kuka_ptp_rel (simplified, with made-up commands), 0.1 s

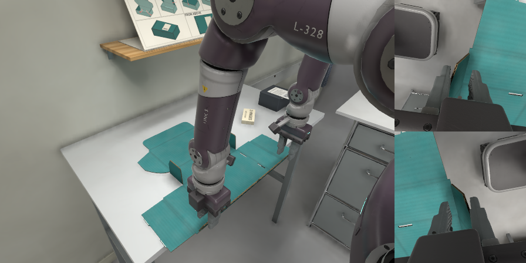R joints 0 41 25 107 2 7 89, 395 -188 963, 0 0 -100, -100 2 0, 29. L joints -2 38 31 101 2 9 90, 400 174 962, 0 0 -100, 100 -2 0, 29. Torso joints 877. Base. Camera 160 417 1466, 61 -54 -58, -67 -74 -2

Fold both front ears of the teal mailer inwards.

R: PTP_REL {A1 -0.02, A2 0.10, A3 0.06, A4 -0.05, A5 0.01, A6 -0.10, A7 -0.02}
R: GRIP(25.9)
L: PTP_REL {A1 0.01, A2 -0.13, A3 -0.01, A4 0.10, A5 -0.01, A6 0.05, A7 0.00}
L: GRIP(25.7)
